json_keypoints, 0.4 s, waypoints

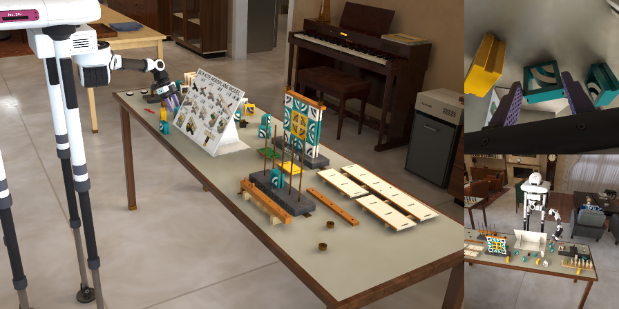R 709 370 51, 26 -34 -90, 79 61 0, 53. Base. Camera -172 -1788 883, 45 79 -43, 87 -49 2
{"arm": {"points": [678.3, 410.8, 160.0, 680.2, 347.6, 51.6, 738.3, 392.3, 51.3]}, "base": [0.0, 0.0, 0.000]}

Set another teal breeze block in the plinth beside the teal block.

{"arm": {"points": [677.5, 410.0, 178.5, 683.4, 351.3, 69.3, 734.9, 388.4, 70.6]}}
